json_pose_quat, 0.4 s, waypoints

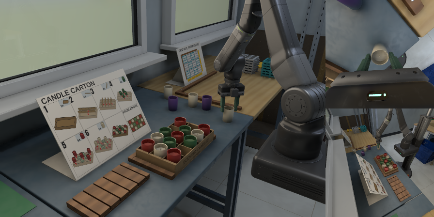R 404 -218 64, 0 0 -100, -69 -72 0, 54. Base. Camera -53 966 625, 53 -74 -41, -81 -58 1
{"arm": {"position": [0.404, -0.218, 0.064], "rotation": [0.002, -0.927, 0.375, -0.001], "gripper": 0.054}, "base": [0.000, 0.000, 0.000]}

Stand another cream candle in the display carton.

{"arm": {"position": [0.404, -0.217, 0.072], "gripper": 0.040}}
